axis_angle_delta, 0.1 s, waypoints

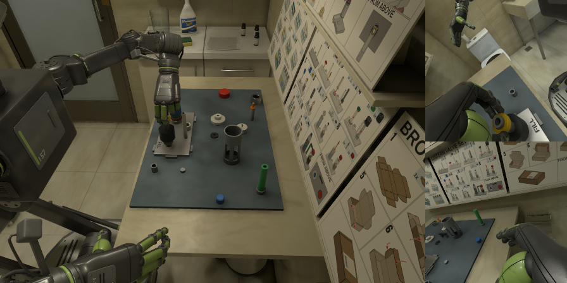R 402 -280 180, -1 82 -57, 100 1 -1, 96, tips 15 -12 123, 21 106 124, 4 106 125, -13 107 122, -28 104 102. L 393 146 143, -3 1 -100, 1 100 1, 26, tips 15 -23 124, 24 -64 125, 6 -64 126, -10 -43 56, -22 -41 51. Base. Camera 563 -555 674, -2 74 -67, 100 2 0

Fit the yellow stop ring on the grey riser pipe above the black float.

right position: 0.0 0.0 0.0; rotation: -0.94 -0.05 0.35 0.3; thumb: 0.0 0.0 0.0
left position: 0.0 0.0 -2.0; gripper: 1.1; thumb: 0.1 -0.9 -0.2; index: -0.1 0.4 -0.1; middle: 0.0 0.5 -0.2; ring: 0.0 0.1 0.1; little: 0.0 0.0 0.0
base: 0.0 0.1 0.0
